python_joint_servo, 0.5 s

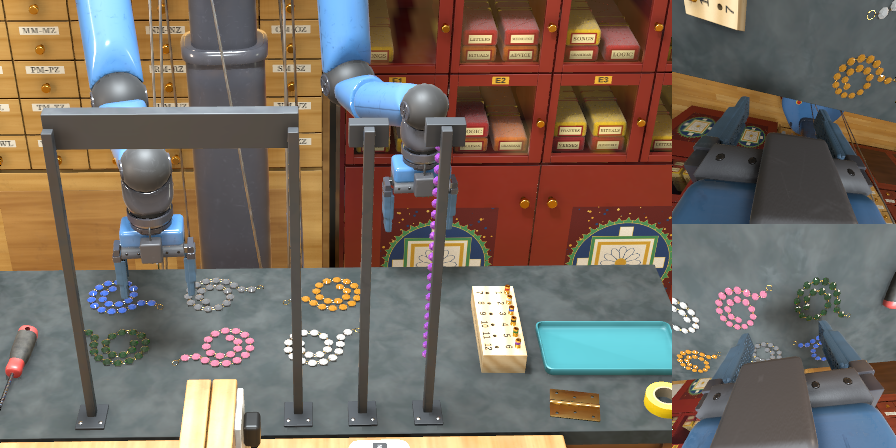R joints -12 25 81 0 -106 12, 569 -110 122, 0 0 -100, 0 -100 0, 94. L joints 19 2 112 0 -114 -19, 417 329 122, 0 0 -100, 0 -100 0, 94. Torso joints 804. Base. Camera 1999 49 1213, -82 7 -57, 8 100 1
right.servo_j([-0.212, 0.430, 1.417, 0.000, -1.847, 0.213])
right.gripper.move(0.094)
left.servo_j([0.324, 0.037, 1.961, 0.001, -1.997, -0.323])
left.gripper.move(0.094)
torso.move(0.804)
base.move(0.000, 0.000, 0.000)

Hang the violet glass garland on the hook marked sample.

right.servo_j([-0.228, 0.438, 1.406, -0.008, -1.846, 0.228])
left.servo_j([0.346, 0.043, 1.944, 0.008, -1.989, -0.342])
base.move(0.001, 0.026, 0.000)
